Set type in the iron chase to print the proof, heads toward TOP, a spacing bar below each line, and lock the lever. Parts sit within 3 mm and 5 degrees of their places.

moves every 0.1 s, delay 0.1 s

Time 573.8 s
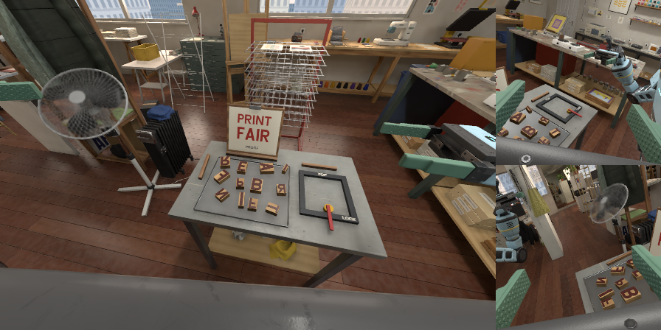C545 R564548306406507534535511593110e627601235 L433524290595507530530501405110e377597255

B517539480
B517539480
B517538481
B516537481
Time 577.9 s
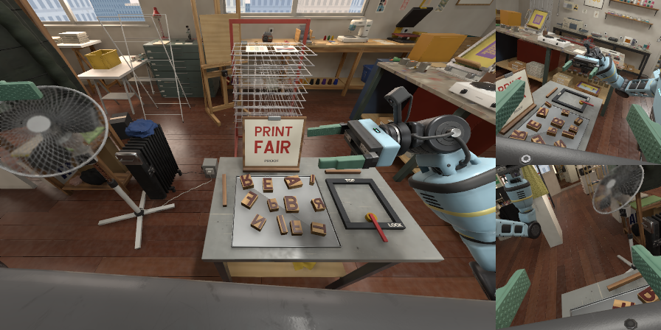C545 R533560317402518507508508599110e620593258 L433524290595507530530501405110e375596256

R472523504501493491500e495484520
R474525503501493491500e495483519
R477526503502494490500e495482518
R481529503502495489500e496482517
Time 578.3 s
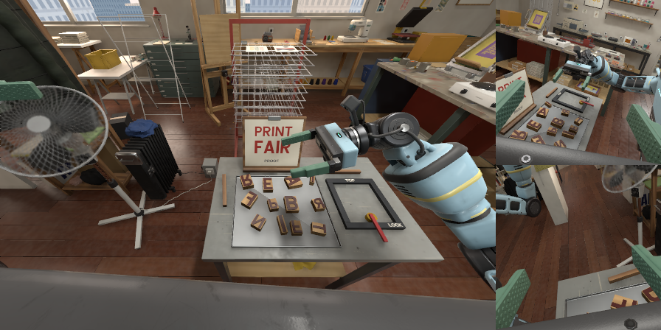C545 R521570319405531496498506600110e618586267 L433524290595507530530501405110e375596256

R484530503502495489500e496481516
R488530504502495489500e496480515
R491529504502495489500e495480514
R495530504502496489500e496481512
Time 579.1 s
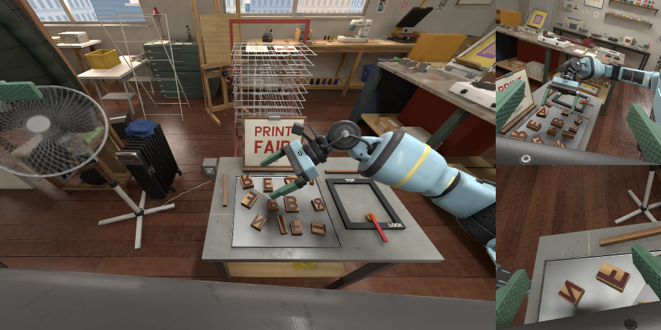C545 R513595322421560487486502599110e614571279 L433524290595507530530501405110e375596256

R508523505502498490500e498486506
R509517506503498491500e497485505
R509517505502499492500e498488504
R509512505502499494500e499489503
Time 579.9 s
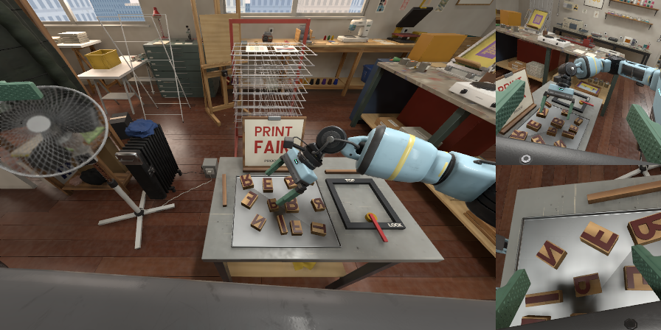C545 R519609326436576488482500598110e612560283 L433524290595507530530501405110e375597256

hold
hold
hold
hold
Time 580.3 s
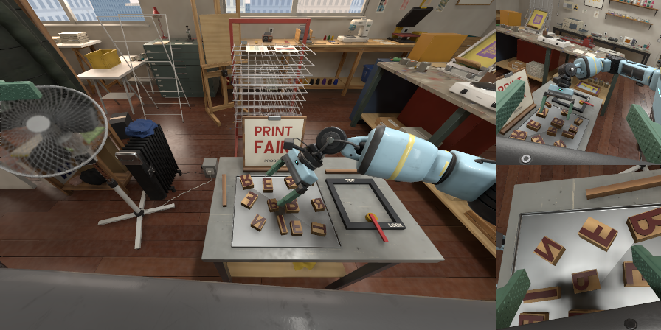C545 R520610326437577489482500598110e613560283 L433524290595507530530501405110e375596256

R500510500
R500520500
R500527500
R500528500500500500460
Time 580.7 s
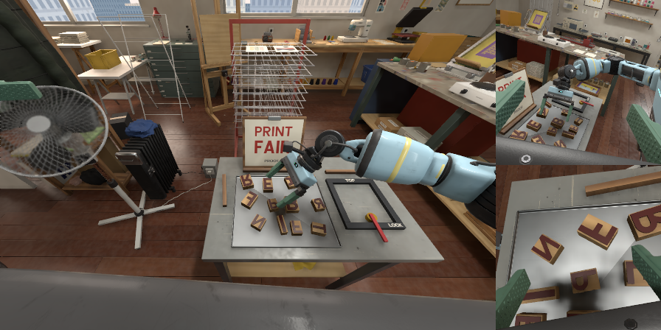C545 R520614327437577489482500598110e612562283 L433524290595507530530501405110e375596256

R500525499500500500460
R500518500500500500460
R500510500500500500462
hold
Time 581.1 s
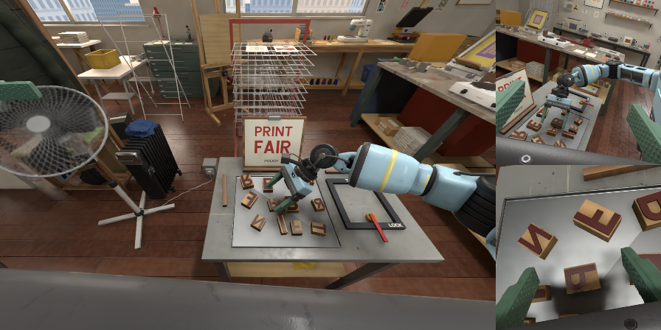C545 R520624327437577488482500598082e611567282 L433524290595507530530501405110e375596256

hold
hold
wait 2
R501505499
R501510498500501499500
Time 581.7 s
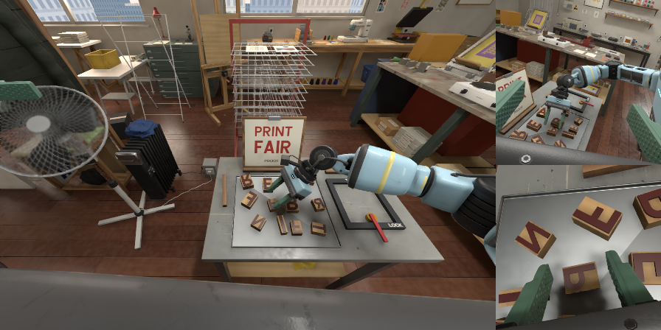C545 R520625327437577488482500598058e611568282 L433524290595507530530501405110e375596256

R501513498
R501511499
R501509500
R500507500
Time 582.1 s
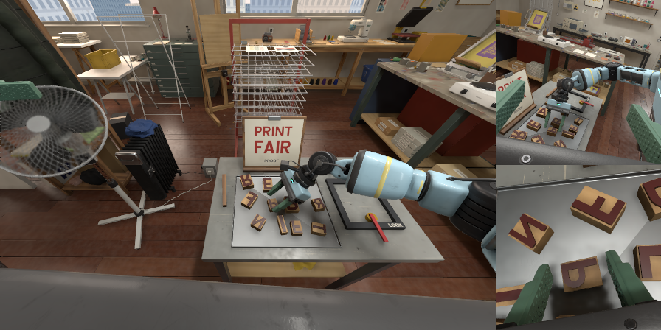C545 R521630326438577489483500599058e611570282 L433524290595507530530501405110e375596256

hold
hold
R500500500500500500474
hold
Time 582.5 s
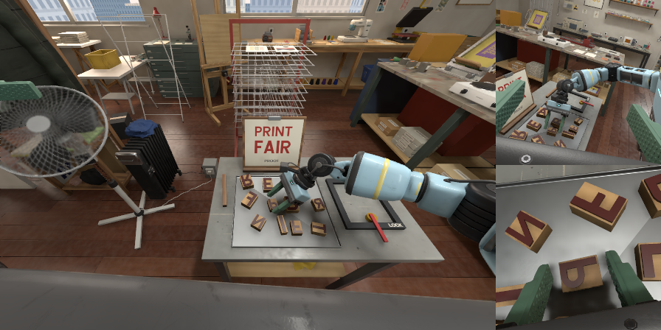C545 R520631326437577489483500599057e610571282 L433524290595507530530501405110e375596256

hold
hold
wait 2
R500488500
R501477500500501500500
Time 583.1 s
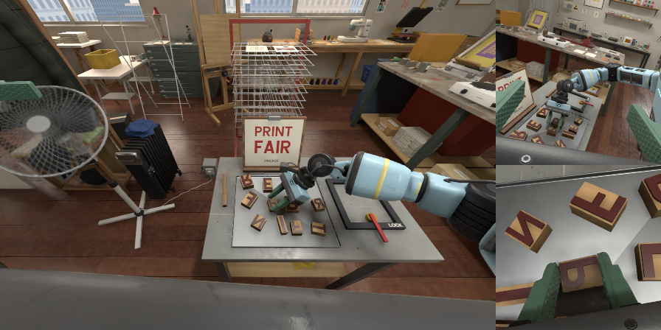C545 R520631326437577489483500599041e610571282 L433524290595507530530501405110e375596256

R507474502500506500500e512482495
R513479503500512500500
R519485504500517500500
R521493504500519500500
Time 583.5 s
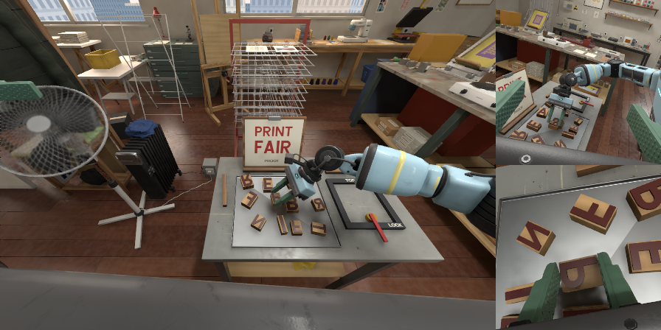C545 R523622327437577495492500600041e615564280 L433524290595507530530501405110e375597256

R521495504500519500500
R520496504500519500500
R520497504500520500500
R521498505500520500500
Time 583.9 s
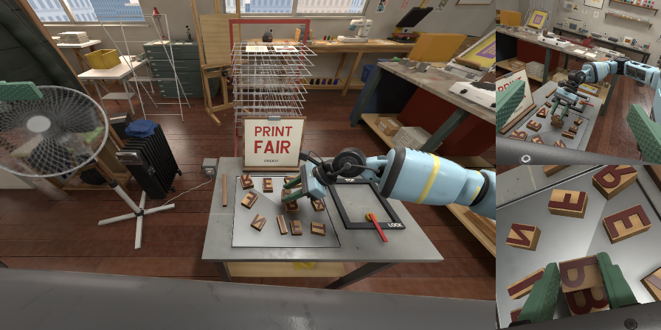C545 R532619328438577513520500598041e624561272 L433524290595507530530501405110e375597256

R521498505500519500500
R521498504500519500500
R521498504500520500500
R521499504500520499500
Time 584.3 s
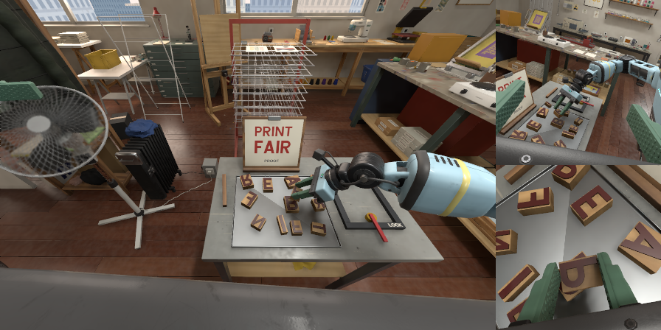C545 R542618330445577532551500586041e631558264 L433524290595507530530501405110e375597256

R521499504500520499500
R520499504500520500500e507498489
R521499504500520500500
R521499505500520500500
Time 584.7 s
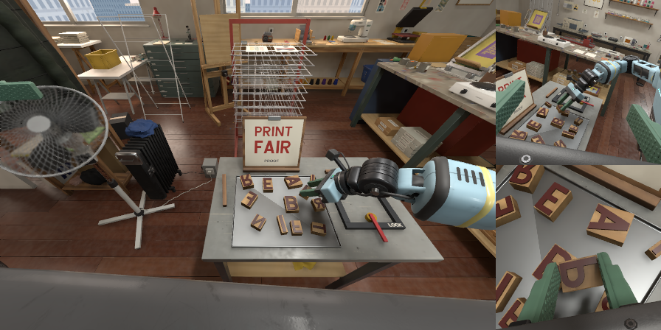C545 R550618332455577545571500570041e633558260 L433524290595507530530501405110e375597256

R521500504500520500500
R521499504500519500500
R521499504500519500500
R520500504500520500500
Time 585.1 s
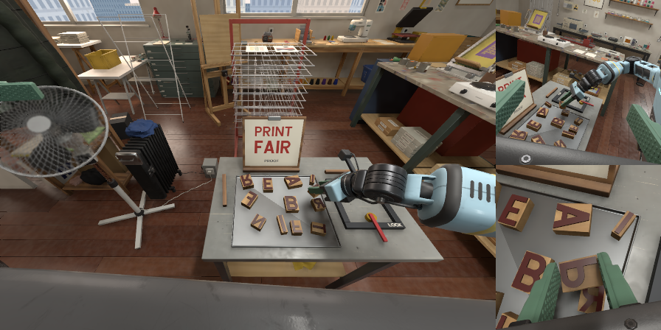C545 R559617334470577556588500547041e635559257 L433524290595507530530501405110e375597256

R520500504500520499500
R520500504500520499500
R521500505500520500500e499500503
R521500504500519500500
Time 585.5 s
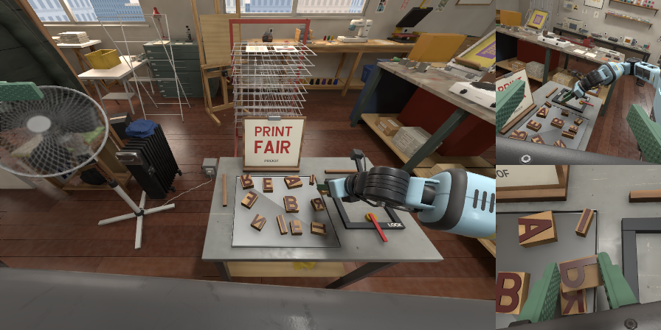C545 R568617336488577562598500519041e635561256 L433524290595507530530501405110e375597256

R521500504500519499500
R520500504500520499500
R520500504500520500500
R521500504500520500500
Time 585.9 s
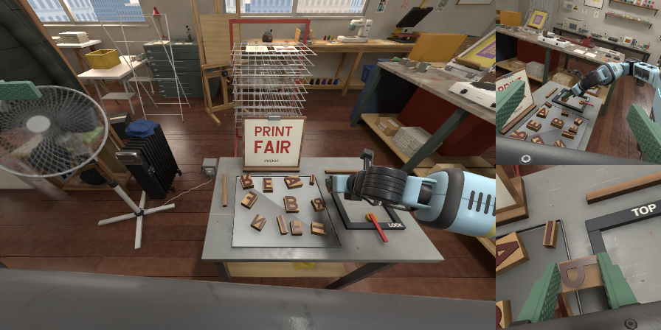C545 R577617337506577563600500490041e634561257 L433524290595507530530501405110e375596256

R521501504500519499500
R520501504500519499500
R520500504500520500500e494499509
R521500504500520500500
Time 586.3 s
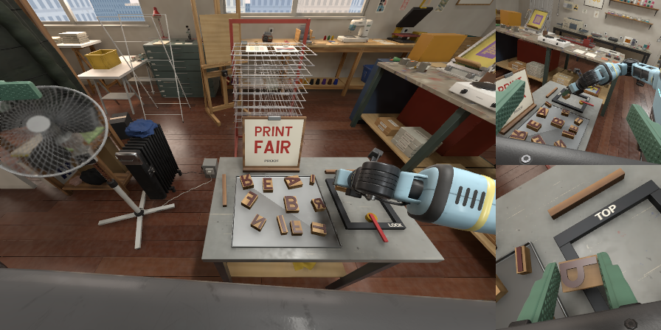C545 R586617339524577559593500462041e633563260 L433524290595507530530501405110e375596256

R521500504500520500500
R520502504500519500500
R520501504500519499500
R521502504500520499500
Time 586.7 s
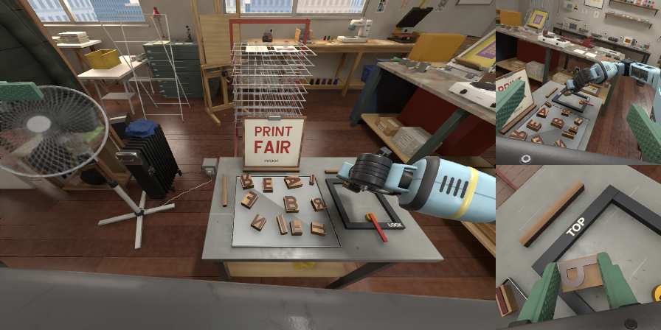C545 R595618341540577550578501437041e630563264 L433524290595507530530501405110e375597256

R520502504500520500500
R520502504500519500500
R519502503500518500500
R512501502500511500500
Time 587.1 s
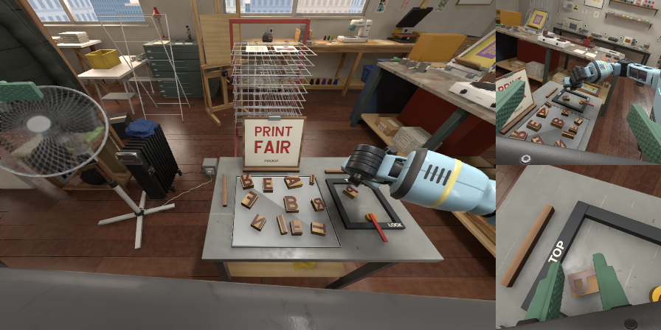C545 R603618343552577536556500417032e627565267 L433524290595507530530501405110e375597256

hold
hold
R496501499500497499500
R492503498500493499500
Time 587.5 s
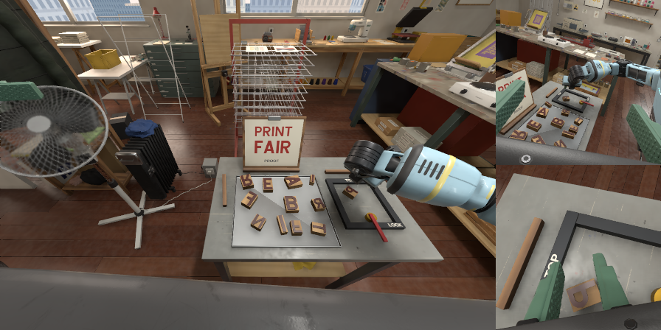C545 R606619343555577531548501412032e626565269 L433524290595507530530501405110e375597256

R489510497501490499500
R488516497501489498526
R490518497501491498500
R493516498501494499500
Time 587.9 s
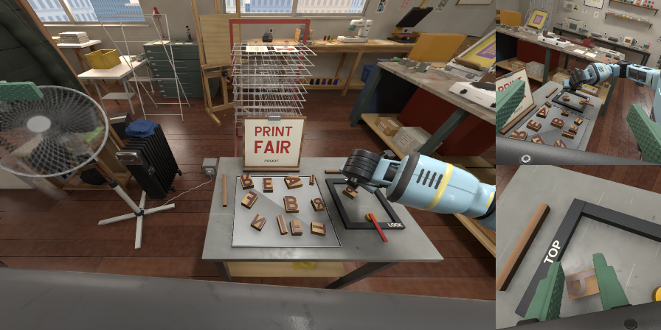C545 R602623342553576538558500419032e627567267 L433524290595507530530501405110e375597256

R497509499
R498503500
hold
hold
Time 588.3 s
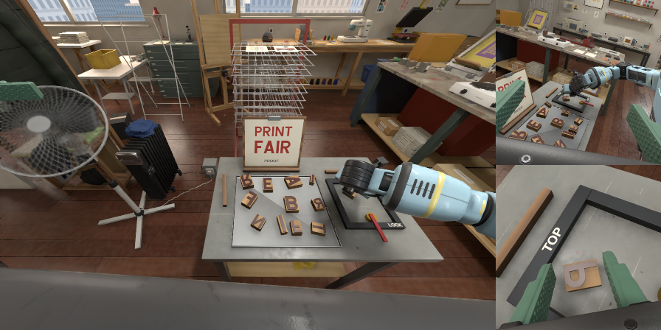C545 R600627342551575542563500422058e626569267 L433524290595507530530501405110e375597256

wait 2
R501504500
R501508501
R501511501
R500509501
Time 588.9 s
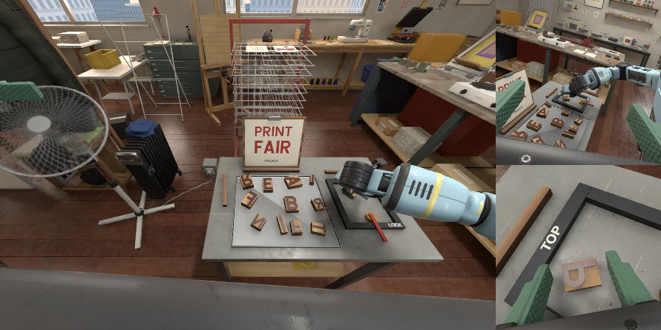C545 R600629342552575541563500422058e626570267 L433524290595507530530501405110e375597256

R500507500
R500505500
R501504500
hold
